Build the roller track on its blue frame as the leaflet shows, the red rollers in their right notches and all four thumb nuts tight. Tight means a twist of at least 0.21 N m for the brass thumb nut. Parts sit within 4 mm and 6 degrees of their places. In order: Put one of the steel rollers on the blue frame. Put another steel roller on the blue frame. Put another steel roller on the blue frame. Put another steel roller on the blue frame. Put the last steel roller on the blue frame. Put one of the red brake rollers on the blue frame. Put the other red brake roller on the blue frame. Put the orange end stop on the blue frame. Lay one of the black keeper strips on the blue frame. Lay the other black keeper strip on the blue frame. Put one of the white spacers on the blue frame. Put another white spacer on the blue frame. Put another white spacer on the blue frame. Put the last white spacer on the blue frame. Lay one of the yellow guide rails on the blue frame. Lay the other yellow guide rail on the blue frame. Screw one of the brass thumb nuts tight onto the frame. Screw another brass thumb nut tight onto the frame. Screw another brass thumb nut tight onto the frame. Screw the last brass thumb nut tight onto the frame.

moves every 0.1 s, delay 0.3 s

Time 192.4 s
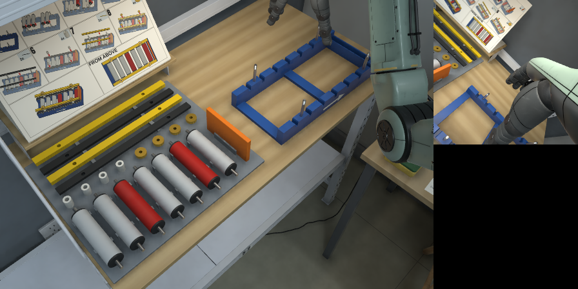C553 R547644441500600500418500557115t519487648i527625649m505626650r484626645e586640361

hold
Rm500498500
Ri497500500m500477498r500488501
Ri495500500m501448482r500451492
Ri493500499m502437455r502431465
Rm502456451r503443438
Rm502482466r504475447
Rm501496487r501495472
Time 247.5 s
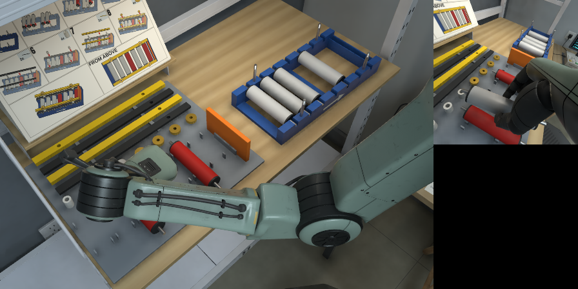C553 R462681364473594520565503576017t519531648i520582650m508553576r486551568e545644326

R541495536500502500500
R540495536500503501500
R540494537501504500500
R541494537501504500500t503518495m500501499r500501499
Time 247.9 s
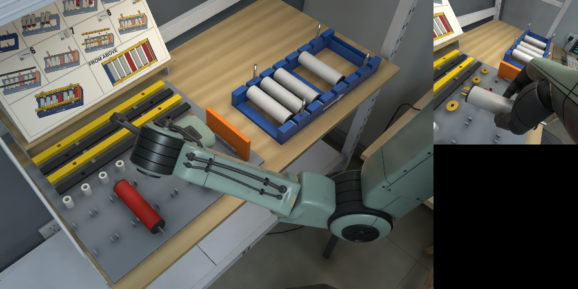C553 R480678381472594520566504575017t519531648i520582650m508553576r486551568e560649330

R541494536500504500500
R541494536500504500500
R540494537501504500500
R540495537501504500500
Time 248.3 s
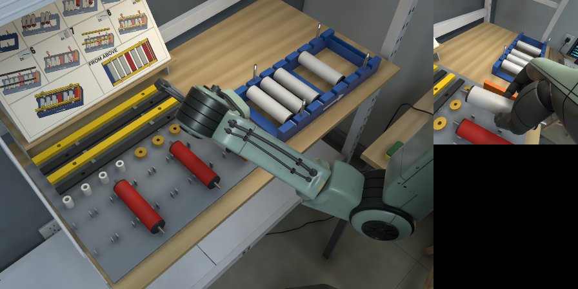C553 R498676397472594520569505572017t519531648i520582650m508554576r486551567e571652331

R540495537500503500500
R540494537500502501500
R541495537
R541497537
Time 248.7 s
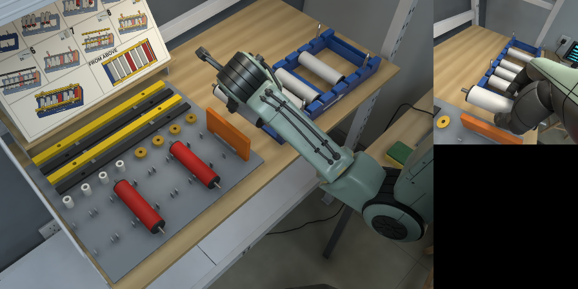C553 R516673413472594521573507568018t520531648i520582650m508554576r486552567e577652332

R541498538
R540499538501501500500
R540500538500501500500
R541500538500501500500
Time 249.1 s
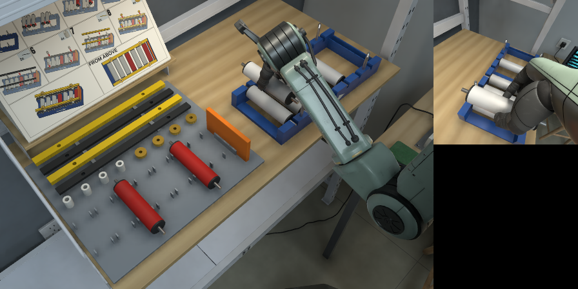C553 R534672430471594520573508567018t520531648i520582650m508554576r486552567e580652333

R541499538
R540499538
R540500538500501501500
R541500538
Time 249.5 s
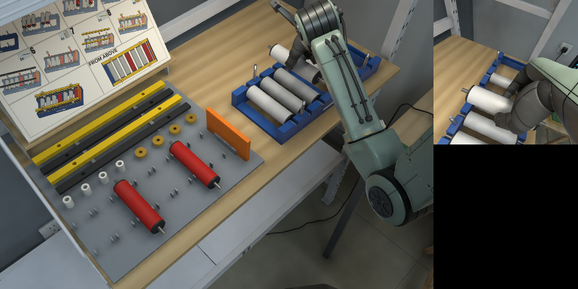C553 R552672446471594519574509567018t520531648i520582650m508554576r486552567e580652339

R541499538
R540501537
R530514529
R517531517500501500500
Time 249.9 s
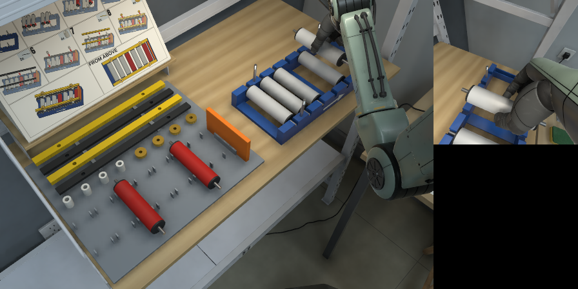C553 R570672463469593519574511567018t520531648i520582650m508554576r486552567e582650350

R506537507
R501532502
R499520501501500500500
hold
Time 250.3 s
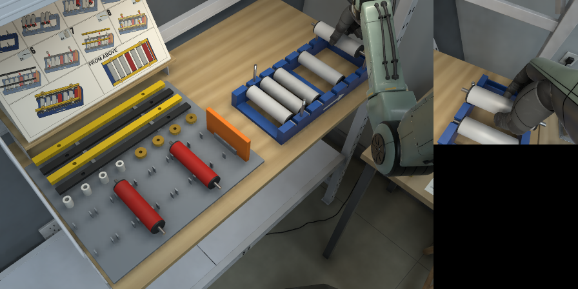C553 R584679475469593518574511566018t520532648i520582650m508554576r486552567e585648358

hold
hold
hold
hold
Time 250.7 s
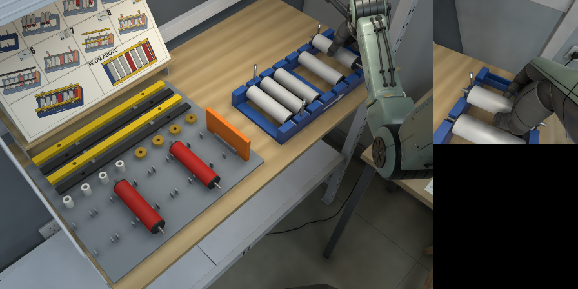C553 R584688475469593519574511566018t520532648i520582650m508554576r486552567e585648357

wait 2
R500506499501500501500
R500512498
R500515498
R500514500
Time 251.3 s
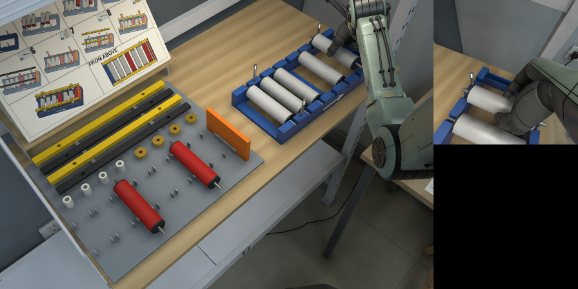C553 R584688475469593519574511566018t520532648i520582650m508554576r486552567e585648357

R500513500
R500510500
R500505499
hold
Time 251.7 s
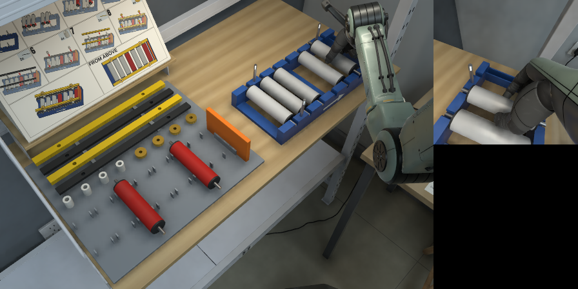C553 R584695475468593519574511567018t520532648i520582650m508554576r486552567e585649355

hold
R500502499t501513497i502486496
R500501499t501504499i501495499
Rt500499500i500501500
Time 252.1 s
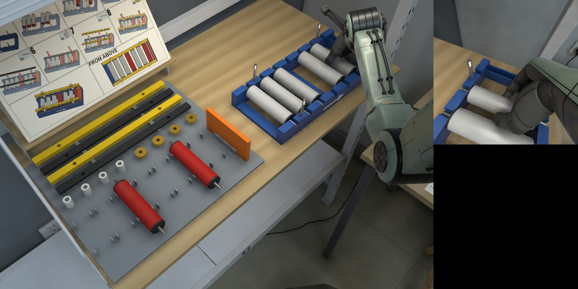C553 R584697475468593520574511567017t520532648i520582650m508554576r486552567e585649355

R500500499
R499499500t500499500
R499497500t500498500i499500500
R500488500t500497500i500501500
